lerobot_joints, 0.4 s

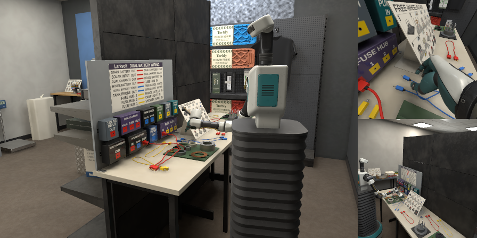R joints 11 21 83 -29 -75 115, 487 -508 948, 52 -20 -83, -23 -97 10, 15, tips 15 26 125, 15 68 125, 7 43 75, -10 40 66, -21 39 60. Torso joints 453. Base. Camera 126 1383 1453, 21 -95 -21, -98 -21 -2
{"j1.pos": 11.2, "j2.pos": 20.8, "j3.pos": 83.5, "j4.pos": -29.2, "j5.pos": -75.3, "j6.pos": 115.3, "grip.pos": 16, "thumb_x.pos": 15.0, "thumb_y.pos": 25.5, "thumb_z.pos": 124.5, "index_x.pos": 14.9, "index_y.pos": 67.9, "index_z.pos": 125.1, "middle_x.pos": 6.5, "middle_y.pos": 43.3, "middle_z.pos": 74.6, "ring_x.pos": -9.8, "ring_y.pos": 40.5, "ring_z.pos": 65.8, "little_x.pos": -21.3, "little_y.pos": 39.2, "little_z.pos": 59.7, "t1.pos": 453.5, "forward.pos": 0.0, "left.pos": 0.0, "turn_left.pos": 0.0}

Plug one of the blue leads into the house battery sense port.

{"j1.pos": 10.5, "j2.pos": 19.4, "j3.pos": 83.8, "j4.pos": -26.8, "j5.pos": -72.1, "j6.pos": 118.0, "grip.pos": 16, "thumb_x.pos": 14.7, "thumb_y.pos": 25.8, "thumb_z.pos": 124.4, "index_x.pos": 14.7, "index_y.pos": 68.3, "index_z.pos": 125.2, "middle_x.pos": 6.5, "middle_y.pos": 43.2, "middle_z.pos": 74.6, "ring_x.pos": -9.9, "ring_y.pos": 40.7, "ring_z.pos": 65.7, "little_x.pos": -21.1, "little_y.pos": 39.2, "little_z.pos": 59.8, "t1.pos": 453.5, "forward.pos": 0.0, "left.pos": -0.2, "turn_left.pos": 0.0}
